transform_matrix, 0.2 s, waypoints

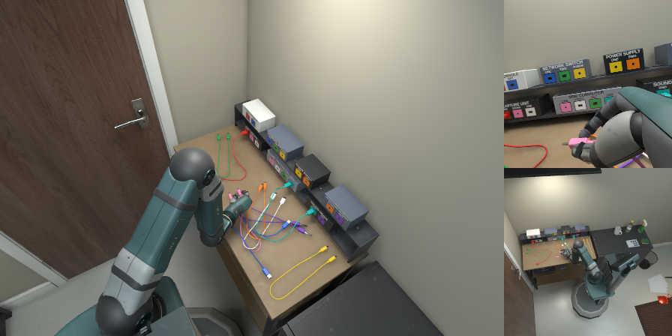R 332 -448 80, 76 -38 -52, -28 -92 26, 0, tips 15 37 124, 16 59 126, 7 45 63. Base. Camera -216 -138 977, 54 -36 -76, -52 -85 3
matrix: 0.583 -0.278 0.764 0.332 0.054 -0.924 -0.378 -0.448 0.811 0.261 -0.524 0.080; gripper: 0.000; thumb: 0.015 0.037 0.124; index: 0.016 0.059 0.126; middle: 0.007 0.045 0.063
base: 0.000 0.000 0.000

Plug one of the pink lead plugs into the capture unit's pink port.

matrix: 0.733 -0.226 0.641 0.300 0.125 -0.882 -0.454 -0.478 0.668 0.413 -0.619 0.109; gripper: 0.001; thumb: 0.016 0.050 0.120; index: 0.018 0.046 0.121
